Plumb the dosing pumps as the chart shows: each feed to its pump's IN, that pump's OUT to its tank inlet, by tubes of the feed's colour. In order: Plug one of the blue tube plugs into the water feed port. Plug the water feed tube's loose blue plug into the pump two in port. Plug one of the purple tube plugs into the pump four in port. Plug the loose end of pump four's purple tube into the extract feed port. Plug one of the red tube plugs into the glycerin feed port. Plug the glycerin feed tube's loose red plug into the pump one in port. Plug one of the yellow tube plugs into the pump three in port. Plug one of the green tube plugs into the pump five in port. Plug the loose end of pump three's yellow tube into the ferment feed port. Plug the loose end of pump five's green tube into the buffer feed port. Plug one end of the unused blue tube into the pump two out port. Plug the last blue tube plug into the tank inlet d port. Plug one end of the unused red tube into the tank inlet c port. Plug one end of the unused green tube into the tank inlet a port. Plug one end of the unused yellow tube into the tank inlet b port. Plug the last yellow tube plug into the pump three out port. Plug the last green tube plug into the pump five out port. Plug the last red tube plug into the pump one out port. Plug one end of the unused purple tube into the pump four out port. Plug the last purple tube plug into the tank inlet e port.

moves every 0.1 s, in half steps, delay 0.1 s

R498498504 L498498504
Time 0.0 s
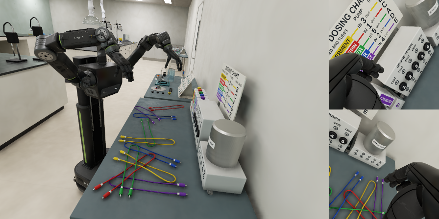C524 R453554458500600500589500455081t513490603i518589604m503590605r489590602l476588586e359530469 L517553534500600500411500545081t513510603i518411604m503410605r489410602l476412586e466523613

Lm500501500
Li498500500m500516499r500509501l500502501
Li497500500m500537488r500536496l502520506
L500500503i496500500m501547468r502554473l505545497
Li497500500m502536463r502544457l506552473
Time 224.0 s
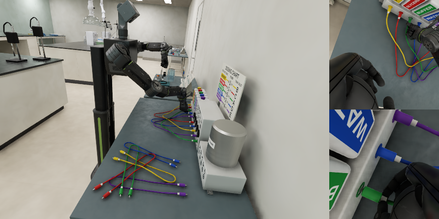C524 R561647582545564562494572431000t514532590i516545592m506538553r491536547l482535543e487587524 L502565627467532411456412485010t515477591i514444592m505464562r491466555l482467550e441539700

R518492494e516480506
R523494494e517478507
R525494494t502511494e517478510
R525496494e515480511
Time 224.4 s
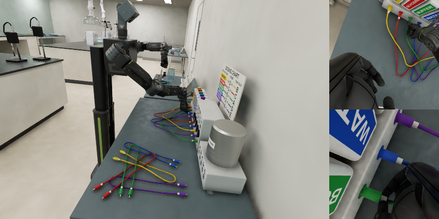C524 R562647582545564562494572431000t514532590i516545592m506538553r491536547l482535543e489585524 L502565627467532411455412485010t515477591i514444592m505464562r491466555l482467550e441539700

Re513484508
hold
R521494492
hold
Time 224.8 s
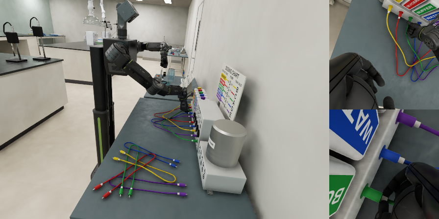C524 R563647582545564562494572431000t513533590i516545592m506538553r491536547l482535543e490583524 L501565627467532411455412485010t515477591i514444592m505464562r491466555l482467550e441539700

hold
R512496496
R503498498
R500498500e505496494
R497498500500498500500
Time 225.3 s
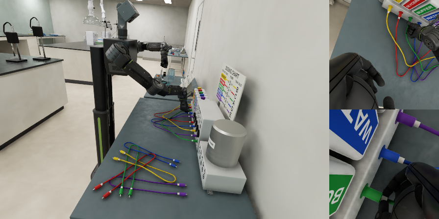C524 R563647582545564562494572431000t514533590i516545592m506538553r491536547l482535543e490584524 L502565627467532411456412485010t515477591i514444592m505464562r491466555l482467550e441539700

R497498500t502505497i501493495m500500502r500500501l500500501
Rt501497499i499503498m500500505r500498505l500499502
R497498500t501490501i499510499m500498507l501498505
Rt501489502i499512500m500499504r500498507l501498506
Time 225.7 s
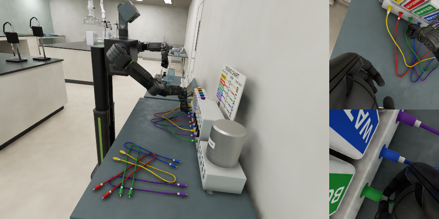C524 R563647582545564562494572431000t514532589i516546591m506537556r492535550l482534544e491583523 L503565627467532411456412485010t515477591i514444592m505464562r491466555l482467550e441539700

R496498498i498510500m500500502r500500506
Rt500497500i499504500m500500503r500500505l500500502
Rl500500501
Ri500499501r500500502
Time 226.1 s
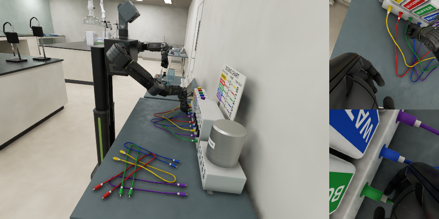C524 R563647582545564563495572431011t515523591i514557591m506536561r492534556l482533549e491583523 L502565627467532411456412485010t515477591i514444592m505464562r491466555l482467550e441539700

Ri500499500l500500501
R494496499i500499500
R477488499
R457476501500496500500
R432460504500488500500r500501500
